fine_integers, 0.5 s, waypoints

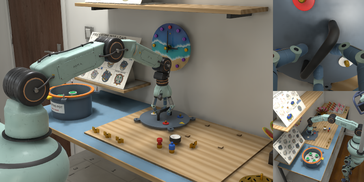R 713 -29 57, 11 0 -99, 1 100 0, 40, tips 0 -28 146, 24 14 146, -24 14 147. Base. Camera -560 -1015 658, 70 65 -29, 68 -74 0
71275,-2937,5728,106,30299,16,3997,0,-2827,14631,2439,1378,14630,-2411,1359,14685,0,0,0

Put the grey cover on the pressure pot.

71276,-2938,5736,107,30299,15,2328,0,-2012,14630,1764,1032,14632,-1551,916,14637,3,5,0
